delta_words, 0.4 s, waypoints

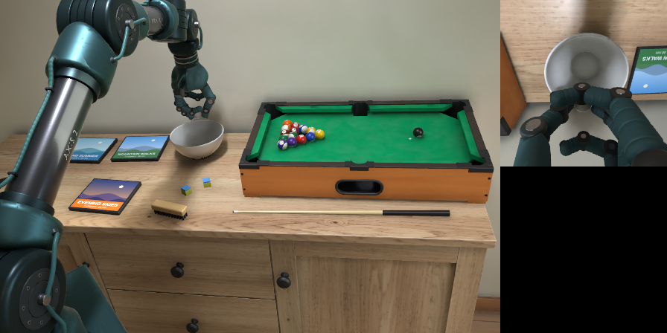R -212 596 1199, -2 99 12, -99 -4 15, 20, tips 0 -22 148, 35 -21 107, 12 13 147, -12 18 148, -35 -21 107. Camera 727, -6 55 83, 99 11 0

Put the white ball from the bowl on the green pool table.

R right 72 up 34 near 24 tipaway 1 cw 11 tipright 1 close 4t500502499i500500500m500497499r500500500l500500500
